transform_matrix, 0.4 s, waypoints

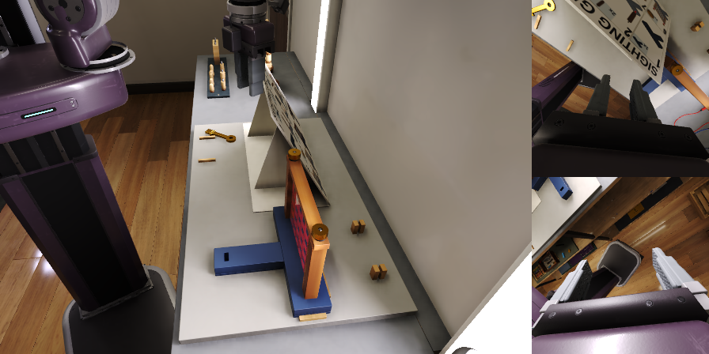R 319 -146 319, 16 41 -90, 67 -72 -21, 94. L 200 434 321, -1 1 -100, 99 10 -1, 32. Base. Camera 749 143 602, -66 39 -64, 51 86 1
right matrix: 0.728 0.668 0.156 0.319 0.569 -0.715 0.405 -0.146 0.382 -0.206 -0.901 0.319; gripper: 0.094
left matrix: -0.105 0.994 -0.014 0.200 0.994 0.105 0.012 0.434 0.013 -0.013 -1.000 0.321; gripper: 0.032
base: 0.000 0.000 0.000

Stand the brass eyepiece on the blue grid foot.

right matrix: 0.728 0.668 0.157 0.319 0.569 -0.715 0.406 -0.145 0.383 -0.206 -0.900 0.319
left matrix: -0.631 0.772 -0.076 0.116 0.774 0.633 0.011 0.438 0.057 -0.052 -0.997 0.264; gripper: 0.029
